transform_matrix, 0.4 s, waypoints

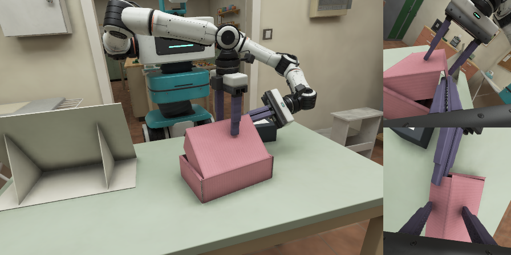R 483 34 961, -4 0 -100, 99 10 -4, 75. L 447 99 955, -4 -99 -15, -70 -8 71, 3. Base. Camera 1078 -257 1230, -89 26 -38, 31 95 -7
right matrix: -0.102 0.994 -0.037 0.483 0.995 0.102 -0.001 0.034 0.002 -0.037 -0.999 0.961; gripper: 0.075
left matrix: 0.717 -0.696 -0.042 0.447 -0.131 -0.075 -0.989 0.099 0.684 0.714 -0.145 0.955; gripper: 0.003
base: 0.000 0.000 0.000

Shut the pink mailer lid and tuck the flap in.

right matrix: -0.102 0.994 -0.040 0.482 0.995 0.102 -0.001 0.034 0.003 -0.040 -0.999 0.961
left matrix: 0.711 -0.702 -0.047 0.447 -0.135 -0.071 -0.988 0.117 0.690 0.709 -0.145 0.958; gripper: 0.017
